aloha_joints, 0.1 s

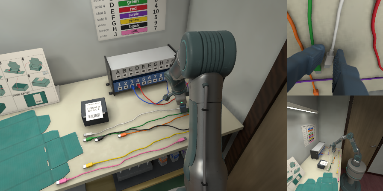R joints 11 27 112 -30 34 116, 551 -173 16, 13 -31 -94, 96 -18 19, 21. Torso joints 35. Base. Camera -94 175 724, 73 -15 -67, -22 -97 -2
[0.193, 0.468, 1.952, -0.532, 0.591, 2.017, 0.23, 0.035, 0.000, 0.000, 0.000]

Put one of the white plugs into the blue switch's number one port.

[0.193, 0.470, 1.958, -0.537, 0.585, 2.022, 0.23, 0.035, 0.000, 0.000, 0.000]
